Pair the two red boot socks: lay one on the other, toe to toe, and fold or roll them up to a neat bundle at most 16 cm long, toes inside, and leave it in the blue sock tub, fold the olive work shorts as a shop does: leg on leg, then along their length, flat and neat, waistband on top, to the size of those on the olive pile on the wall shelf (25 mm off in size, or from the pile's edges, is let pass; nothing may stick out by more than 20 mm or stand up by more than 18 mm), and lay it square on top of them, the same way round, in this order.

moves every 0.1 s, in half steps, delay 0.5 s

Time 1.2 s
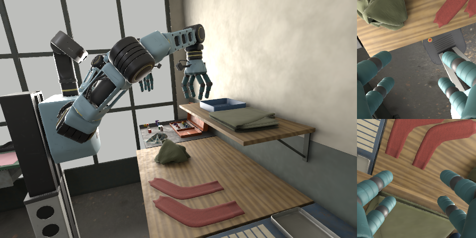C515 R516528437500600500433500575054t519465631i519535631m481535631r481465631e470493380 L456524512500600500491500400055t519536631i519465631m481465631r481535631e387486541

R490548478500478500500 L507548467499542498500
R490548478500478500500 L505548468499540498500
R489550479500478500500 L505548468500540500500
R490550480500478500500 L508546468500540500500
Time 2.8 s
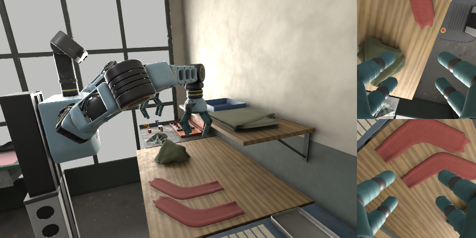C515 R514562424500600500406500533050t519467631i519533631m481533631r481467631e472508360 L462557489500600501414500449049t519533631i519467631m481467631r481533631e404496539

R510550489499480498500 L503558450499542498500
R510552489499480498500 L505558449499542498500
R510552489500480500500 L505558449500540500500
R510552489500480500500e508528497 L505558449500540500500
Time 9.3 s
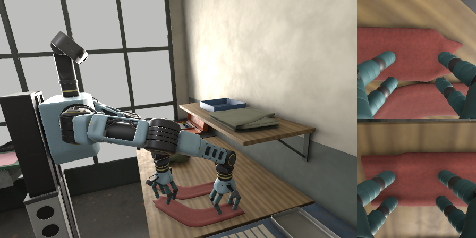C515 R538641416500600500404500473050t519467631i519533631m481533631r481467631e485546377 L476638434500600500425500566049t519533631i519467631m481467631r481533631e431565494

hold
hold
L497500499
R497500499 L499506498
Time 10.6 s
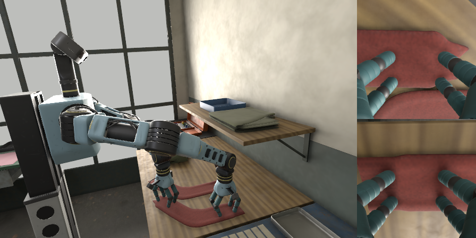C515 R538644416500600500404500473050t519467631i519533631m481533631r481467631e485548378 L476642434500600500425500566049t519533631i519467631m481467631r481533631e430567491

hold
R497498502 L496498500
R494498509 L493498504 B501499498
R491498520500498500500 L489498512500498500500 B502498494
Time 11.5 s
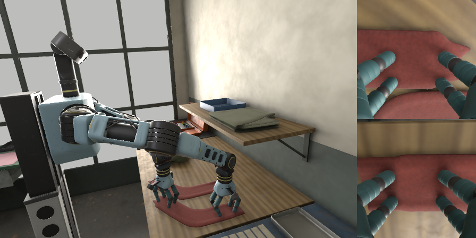C515 R538644416500600500404500474050t519467631i519533631m481533631r481467631e485548378 L476643434500600500425500566049t519533631i519467631m481467631r481533631e430567491

R475498571500488500500 L468498547500488500500 B509491477
R476500573500488500500 L469498548500488500500 B509491478
R475498571500490500500 L469500548500488500500 B509491478
R475498568500490500500 L470498546500490500500 B508492479
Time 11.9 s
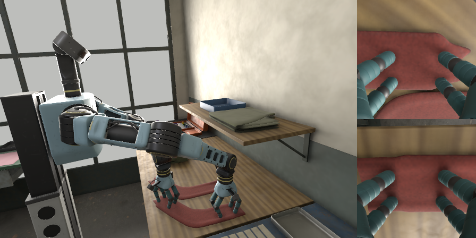C515 R539644415500600500403500474050t519467631i519533631m481533631r481467631e486548376 L477643433500600500425500566049t519533631i519467631m481467631r481533631e435568494

R480498561500492500500 L474500541501492502500e494498547 B507493481
R480498554500492500500 L475498535501492502500e498496537 B506494485
R483498544502494499500 L481500529 B505495488
R489498531502494499500 L485500521500496500500 B503496492
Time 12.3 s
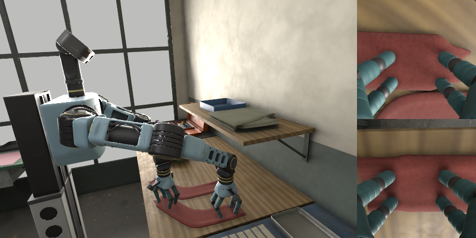C515 R539644414500600500404500474050t519467631i519533631m481533631r481467631e488549373 L477643433501600500425500566049t519533631i519467631m481467631r481533631e443569499

R493498519 L492498513500498500500 B502498496
R494498509500498500500 L495498508500498500500
hold
hold
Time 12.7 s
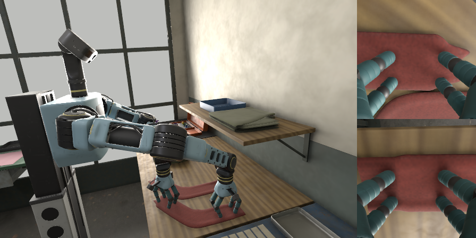C515 R538644415500600500403500474050t519467631i519533631m481533631r481467631e489549371 L476643433500600500425500566049t519533631i519467631m481467631r481533631e450569502

hold
hold
hold
R498500501 L498502501
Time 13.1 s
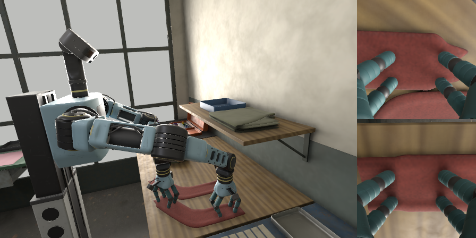C515 R538644416500600500404500473050t519467631i519533631m481533631r481467631e490549371 L476643434500600500425500566049t519533631i519467631m481467631r481533631e452569504

R498504501 L498508501
R497508502 L498512501
R498508501 L498512501
L498510501
R498506501 L498510501
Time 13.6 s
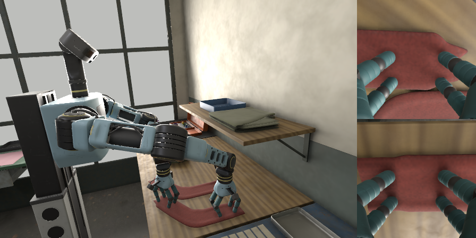C515 R538644416500600500404500473050t519467631i519533631m481533631r481467631e490549371 L476643434500600500425500566049t519533631i519467631m481467631r481533631e451569504

L498508501
Rt500499500 L498506501t500501500
R497504499
Rr500499500 L498504501
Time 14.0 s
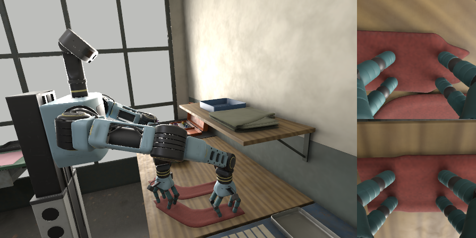C515 R538644416500600500404500473050t519467631i519533631m481533631r481467631e490550371 L476644434500600500425500566049t519533631i519467631m481467631r481533631e451569503

Lm500499500
Li500499501
Lr500501501
R498504501 Lm500499501
hold
L498504501
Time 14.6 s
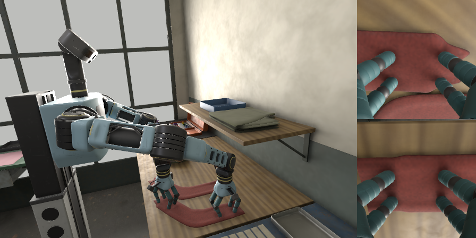C515 R538644416500600500404500473050t519467631i519533631m481533631r481467631e490550371 L476644434500600500425500566049t519533631i519467631m481467631r481533631e451569503

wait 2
Rt500505500i500495500m500495500r500505500 Lt500495500i500505500m500505500r500495500
hold
L498504501i500505500m500506500r500494500
Rt500505500i500495500m500495500r500505500 Lt500495500i500505500m500506500r500494500
Rt500505500i500495500m500495500r500505500 Lt500495500i500506500m500506500r500494500
Rt500505500i500495500m500495500 Lt500495500m500506500r500494500
Rt500505500i500495500m500495500r500505500 Lt500495500i500506500m500506500r500494500
Rt500505500i500495500m500495500r500505500 Lt500495500i500506500m500506500r500494500
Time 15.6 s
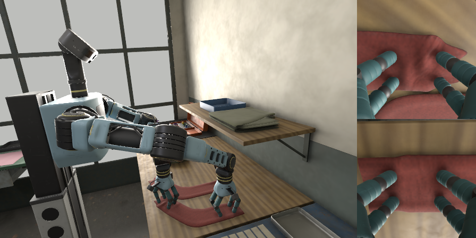C515 R538644416500600500404500473044t519470631i519530631m481530631r481470631e490550372 L476644434500600500425500566044t519529631i519470631m481470631r481530631e451569503

Rt500505500i500495500m500495500 Lt500495500i500506500m500506500r500494500
Rt500505500i500495500m500495500r500505500 Lt500495500i500506500m500506500r500494500
Rt500505500i500495500m500495500r500504500 Lt500495500i500506499m500506499r500494499
Rt500505500i500495500m500495500r500504500 Lt500495500i500506499m500506499r500494499
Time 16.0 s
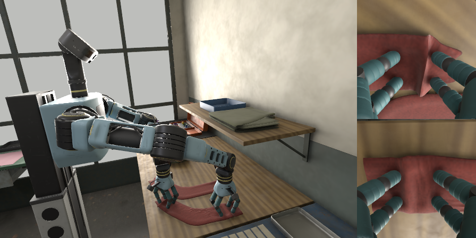C515 R538644416500600500404500473036t519475631i519527631m481527631r481474631e490550372 L476644434500600500425500566034t519524631i519473631m481475631r481525631e451569503

Rt500504500i500499500m500499500r500504500 Lt500495500i500506500m500506500r500494500
Rt500504500r500504500 Lt500495500
Rt500504500i500501500m500501500r500504500 Lt500495500i500505500m500505500r500496500
Rt500504500r500504500 Lt500495500i500506499m500506499r500495500
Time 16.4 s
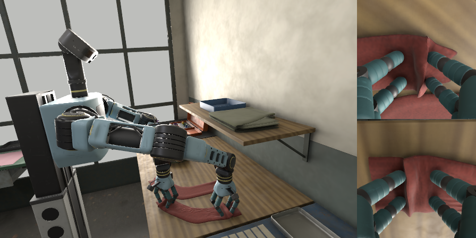C515 R538644416500600500404500473026t519481631i519523631m481523631r481478631e490550372 L476644434500600500425500566024t519518631i519478632m481480632r481519631e451569503

R497504499t500504500r500504500 Lt500495500i500507499m500507499r500495500
Rt500504500r500504500 Lt500495500r500495500
Rt500504500r500499500 Lt500495500i500506500m500506500r500495500
Rt500504500 Lt500495500i500505500m500506500r500495500
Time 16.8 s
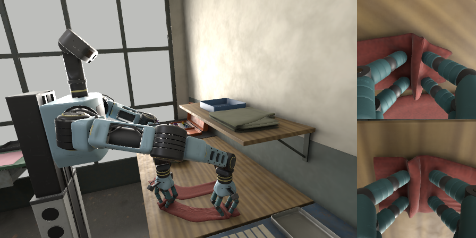C515 R538644416500600500404500473020t519486631i519522631m481522631r481483631e490550372 L476644434500600500425500566015t519512631i519481632m481484632r481513631e451569503

Rt500504500 Lt500495500i500506500m500501500r500495500
Rt500504500 Lt500495500i500507499m500501499r500494500
Rt500501500i500499500m500499500 Li500503499r500493499
Rt500507497i500486496m500486496r500512496 L497504502t500494497i500511496m500511496r500491496
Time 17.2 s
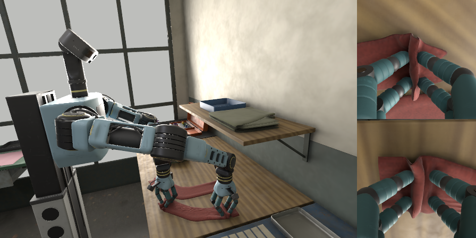C515 R538644416500600500404500473016t519490631i519523631m481523631r481487631e490550372 L476644434500600500425500566005t519507631i519485631m481488631r481509631e451569503

Rt500514492i500474490m500474490r500524489 Lt500486492i500524489m500525489r500480488
Rt500519488i500466483m500466483r500531482 Lt500479486i500535480m500536480r500470479
R500504500t500517489r500524485 Lt500477485i500537477m500537477r500468476
Rt500516490i500471485m500475487r500521487
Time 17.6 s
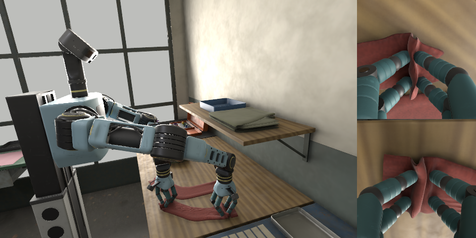C515 R538644416500600500404500473012t519494631i519523631m481523631r481485630e490550372 L476644434500600500425500566002t518504632i519486633m481487632r481506632e451569503

L497506502t500478486
Li500536478
hold
L498504501
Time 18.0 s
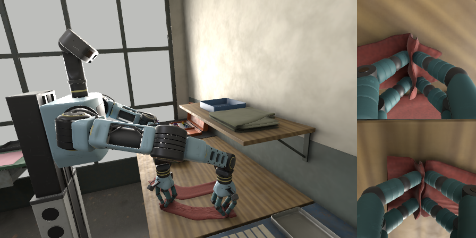C515 R538644416499600500404499473001t519499628i519516629m481512628r481496627e490550372 L476644434500600500425500566000t518502631i519486632m481488632r481505632e451569503

R500504500
hold
L497506502
hold
hold
L498504501
hold
hold
L497506502
hold
hold
L498504501
hold
hold
L497506502
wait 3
R494488499 L502490499498502501500
R490472495 L507474496
R484458494 L511460491
R481448496501500497500r500522486 L511450491
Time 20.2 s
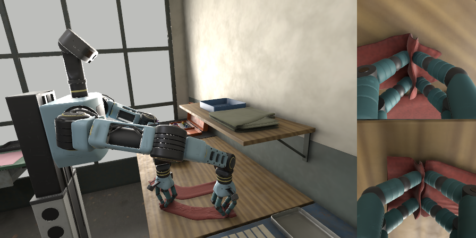C515 R538645416499600500404499473001t519499628i519516629m481512629r481496627e490550372 L476644434500600500425500566000t518502631i519486632m481488632r481505632e451569503

R479446501501500494500t500517490 L507448496
R482448509502500492500 L503450505
R484450515501500490500 L501450513
R484452520502500489500m500475486 L498452518
R484452523502500489500 L497452521
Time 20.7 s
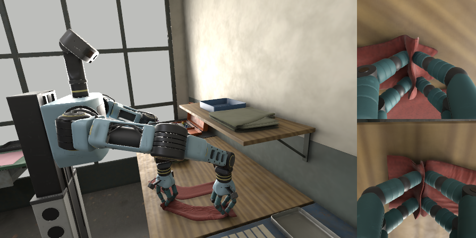C515 R537642415500600500404500473001t519499628i519516629m481512629r481496627e490547369 L477641433500600499425500566000t518502631i519486632m481488632r481505632e452568504

R484450523504500488500 L497452521
R484450523504500488500 L497452521
R484454523502500489500 L496456524
R482466531 L490468533
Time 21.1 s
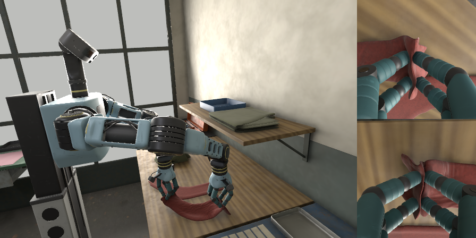C515 R534633416504600501404504473001t519499629i519516629m481512629r481496627e489541364 L479633433500600499425500566000t518502631i519486632m481488632r481505632e453565505

R481478541 L484482541e493488538
R478488547502500499500 L480490546e491488544
R480490551 L479492549
R479492552 L479494549
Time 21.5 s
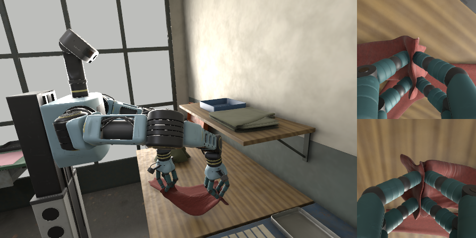C515 R532625420511599503404511473001t519499629i519516629m481512629r481496627e489536361 L478625436500600499425501566000t518502631i519486632m481488632r481505632e453562509

R479492552e508492542 L479494549
R478492550e507494541 L479494549
R479492549 L479494549
R478492550 L479494549
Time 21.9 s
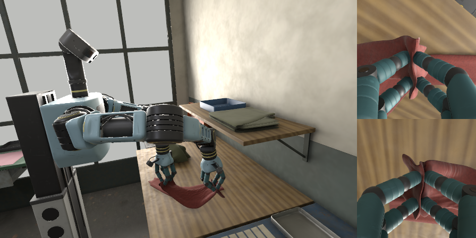C515 R529621425514599503405514474001t519499629i519516629m481512629r481495627e489533363 L477621442500600499425501566000t518502631i519486632m481488632r481505632e453560515

R479494552 L479494549
R479494552 L479494549
R481494548 L481494548
R486494533 L487496535
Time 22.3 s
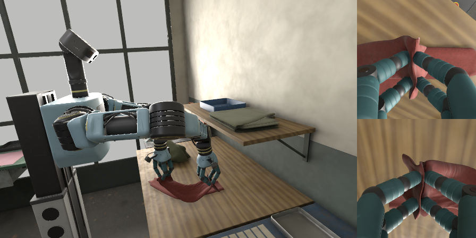C515 R526620434514599504405514474001t519499629i519516629m481512629r481495627e490532368 L474619450500600499425501566000t518502631i519486632m481488632r481505632e450558523

R490496518
hold
hold
hold
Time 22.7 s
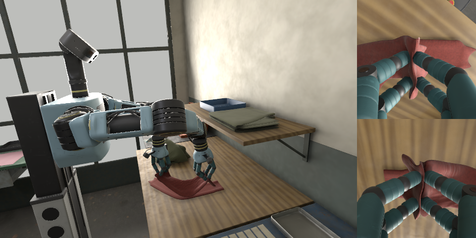C515 R523619442514599504405514474001t519499629i519516629m481512629r481495627e491533375 L470619458500600499425501566000t518502631i519486632m481488632r481505632e445558530

hold
hold
R496498498
L498500497
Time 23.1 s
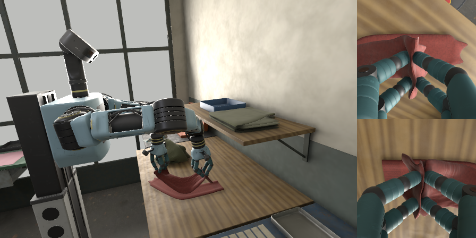C515 R522618447514599504405514474001t519499629i519516629m481512629r481495627e491533378 L469618463500600499425501566000t518502631i519486632m481488632r481505632e443557534

hold
hold
hold
hold
R498508501501500497500 L498508501505500504500
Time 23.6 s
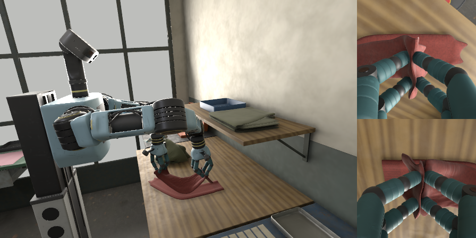C515 R521618446514599504405514474001t519499629i519516629m481512629r481495627e491533378 L469618463500600499425500566000t518502631i519486632m481488632r481505632e443557534

R499518503501500494500 L499518503508500509500
R499526503502500492500 L499526503513500513500
R502528503502500492500 L500528504513500513500
R500528504502500492500 L500528504513500513500
R502528506 L500528507512500511500
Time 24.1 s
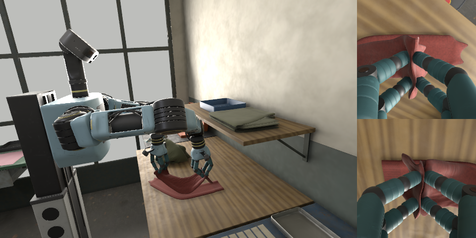C515 R521618446514599504405514474001t519499629i519516629m481512629r481495627e491533378 L469618462500600499425500566000t518502631i519486632m481488632r481505632e443557534

R501526509501500494500 L499528510508500509500
R501526513 L497526514506500506500
R503524515 L496524517505500504500
R504524517 L496524517505500504500
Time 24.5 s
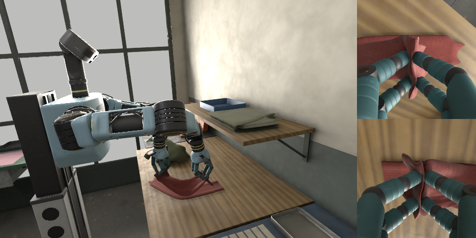C515 R522622447518598505405518474001t519499629i519515629m481512629r481495627e491534378 L469622463493600506425491566000t518502631i519486632m481489632r481505632e445558531

R504524517 L496524517505500504500
R503522515 L495524515503500505500
R503522515500500500500 L496524517
R500524514499500503500 L495524518500500500500
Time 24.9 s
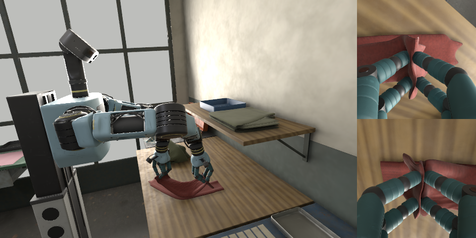C515 R523627448520598505406521474001t519499629i519515629m481512629r481495627e491536381 L469627465488599511426484565000t518502631i519487632m481489632r481505632e446560528

R500524514499500506500 L495524518497500495500
R499526513498500508500 L494522516496500493500
R498526511497500509500 L492524517493500493500
R495526510496500512500 L494524516492500491500
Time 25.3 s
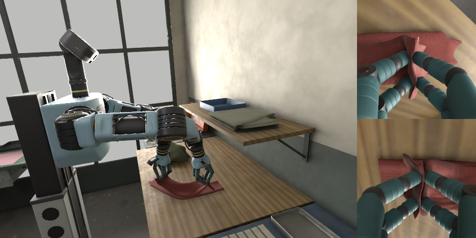C515 R523631451520598505406521474001t519499629i519515629m481512629r481495627e491540384 L469631467485598513427480565000t518502631i519487632m481489632r481505632e446561528

R494526506495500515500 L498526511491500489500e480502525
R491526504496500517500 L500526504489500486500
R491526501495500518500 L505526497487500484500
R488526500496500519500 L504524495485500484500
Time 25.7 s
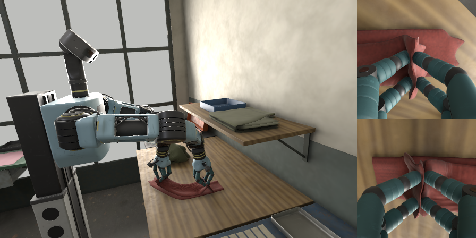C515 R524635454517599504405517474001t519499629i519515629m481512629r481495627e491543388 L468635470487598512426483565000t518502631i519487632m481489632r481505632e443563530

R490518499 L504516495
L501508497
L499502498498500497500
R499500498
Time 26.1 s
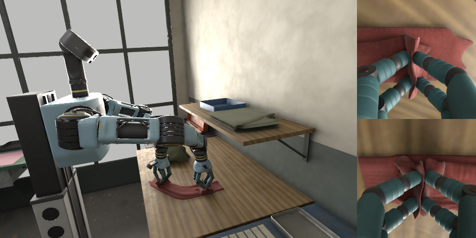C515 R523640455508600502404508473001t519499629i519516630m481512629r481496627e489548392 L468640472493600506425491566000t518502631i519487632m481489632r481505632e440563534

R499500498500500500500
hold
hold
hold
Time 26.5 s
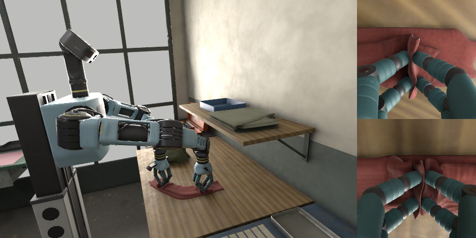C515 R521643455501600500404501473001t519499629i519516630m481512629r481496627e488552395 L469642471499600500425499566000t518502631i519487632m481489632r481505632e437565536

Rt500516490m500476486r500522486 Lt500479486i500535478m500535478r500468477
R502500499t500505496i500482492m500486493r500511494 L497500499t500491493i500524487m500523487r500481487
R503500501t500483502i500503500m500507501r500487502 L494500502t500515500i500498497m500497497r500508498
R504500500t500470503i500519502m500522503r500470504 L493500504t500529500i500479499m500478499r500528499
R506500501t500470503i500524502m500526502r500467503 L492500505t500529501i500474500m500473500r500532500
R506500501t500476501i500520502 L492500505t500524500m500475500r500528500
R506500501t500486499i500510500m500511500r500488500 L492502505t500511500i500489500m500488500r500513500
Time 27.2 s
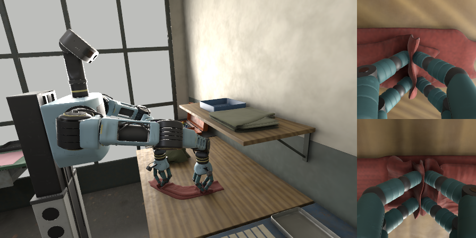C515 R521643455500600500404500473001t519499629i519516630m481512629r481496627e488552395 L469642471500600500425500566000t518502631i519487632m481489632r481505632e437565537

R504500500t500491499i500505500m500504500r500496500 L493502504
R506500498m500501500 L493502504t500501500
R506500498500500500500t500499500 L492500503r500499500
R507500500t500501500i500499500m500498500r500502500 L491500504
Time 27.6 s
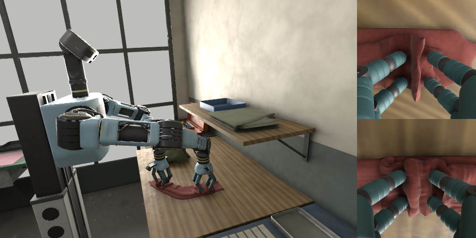C515 R522643455500600500404500473035t519475632i519526631m481526631r481475631e488553396 L468643472500600500425500566034t518525631i519475631m481476631r481524631e437565537

R506500501t500506500i500492499m500492499r500508499 L491502504
R506500501t500510499i500484498m500485498r500514498 L492504505
R506500501t500512499i500482497m500483497r500517497 L493504504
R506500501500500500500i500488498m500489498r500511498 L493502504
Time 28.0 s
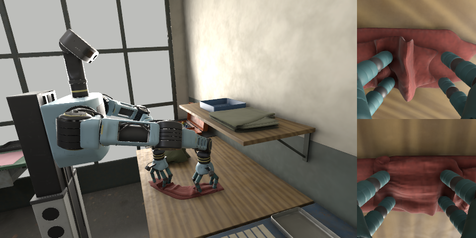C515 R524643455500600500404500473059t519461631i519536631m481536631r481464631e487553397 L467643473500600500425500566056t518536631i519464631m481464631r481537631e436565538

R506500501t500506500m500494500r500506500 L492502503
R504500500i500499501m500499501 L491502504m500501500
R506500498r500500501 L491504504
R504502500r500499501 L492502505
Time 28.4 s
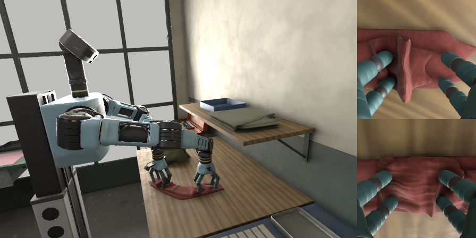C515 R525643456500600500404500473050t519465631i519531631m481531631r481469630e487554398 L466643473500600500425500566056t518536631i519464631m481463631r481536631e435565539

R507502500t500500501i500501501m500500501 L492502505
R506502501m500501501r500498501 L492500505
R507502500500500500500 L492502505i500502500m500502500
R506502498 L493502504
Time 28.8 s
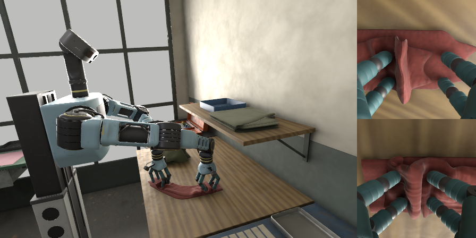C515 R526644456500600499404500473029t519475630i519520629m481520629r481480629e486555400 L465644474500600500425500566056t518536631i519464631m481463631r481536631e434565540

R504500500m500499500r500499501 L495502503
R502500499500500500500
Lm500503500
R499502498 L497500499i500503501
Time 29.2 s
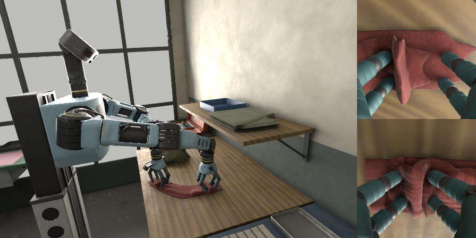C515 R527644456500600500404500473029t519476630i519521630m481522631r481480630e486556401 L464644475500600500425500566057t518536631i519463631m481463631r481536631e433565541

hold
hold
Lm500503500
Li500504500m500503500
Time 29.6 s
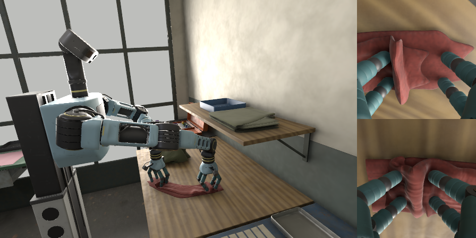C515 R528644456500600500404500473029t519476631i519521631m481524631r481479630e485556402 L463644476500600500425500566057t518536631i519463631m481463631r481536631e433565541

hold
Li500504499m500503500
R499494498t500498501i500502501m500501500r500497501 L500494500t500512500i500491500m500490500r500512500
R499480498t500491501i500510501m500508501r500489501 L500482500i500488500m500487500
R499468498t500484501i500518501m500516501r500481501 L500468500i500486500m500486500
R498458497t500483500i500520500m500518500r500480500 L499460498m500492500
R497454495502500499500t500489499 L496458498i500497500m500498500
R492454491502500496500 L495458496
R491456487503500493500 L494458494i500501500
